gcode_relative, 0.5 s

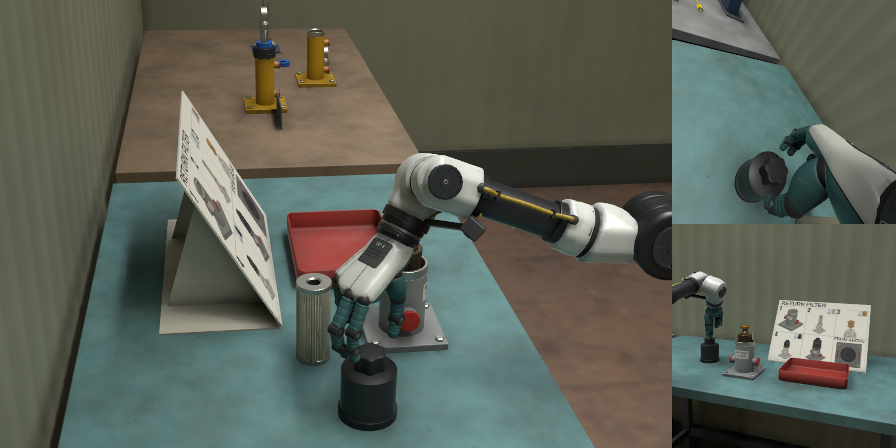R 642 -98 116, 0 0 -100, 71 70 0, 66, tips 15 7 124, 24 87 125, 6 87 126, -10 41 65, -21 39 59. Base. Camera 665 947 783, 2 -90 -43, -100 -4 2

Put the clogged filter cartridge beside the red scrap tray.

G91 G1 X-14.2 Y-61.4 Z56.4 A-0.1 B-0.1 C-18.7 S65.6
M100 (ring) 0.0 -1.0 0.7
